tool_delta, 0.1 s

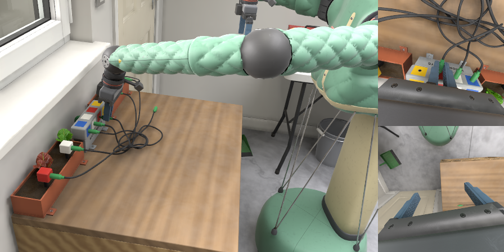R 244 408 1397, 0 100 0, 4 0 -100, 110. L -227 630 1089, -17 99 2, -14 0 -99, 11. Camera 710, 4 51 86, 100 -8 0

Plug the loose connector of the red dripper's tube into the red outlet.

R501500500500500500500 L491499501500500500489
